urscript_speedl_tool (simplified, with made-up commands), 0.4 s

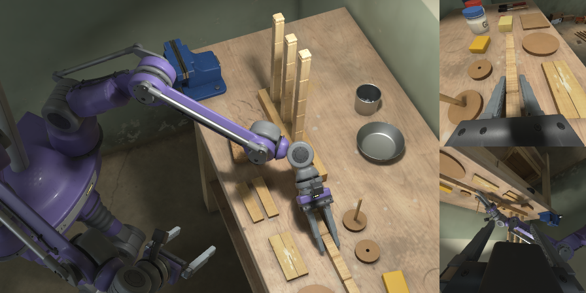R -112 1209 609, 44 57 70, -85 0 53, 80. L 212 1433 708, 28 56 -78, -94 0 -33, 30. Camera 1451, -4 81 58, 100 4 0

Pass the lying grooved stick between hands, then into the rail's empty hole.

right: speedl(in_tool([0.000, -0.002, 0.004, 0.01, 0.00, -0.02]), a=5)
right: rq_move(16)
left: speedl(in_tool([0.006, 0.000, -0.004, 0.00, 0.00, 0.00]), a=5)
left: rq_move(255)
